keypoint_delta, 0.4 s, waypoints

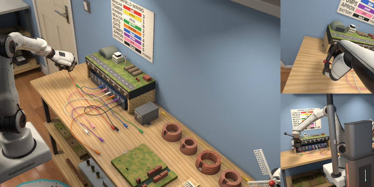R -470 1085 1768, -4 95 30, 97 -4 24, 0, tips 25 52 154, 27 78 157, 9 64 89, -14 61 79, -31 59 72. Base. Camera 1181, 0 59 81, 100 0 0

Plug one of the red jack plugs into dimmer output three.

R517481468526499509536496497t501509497i501491496m500500500r499500500l501500500 B500500500
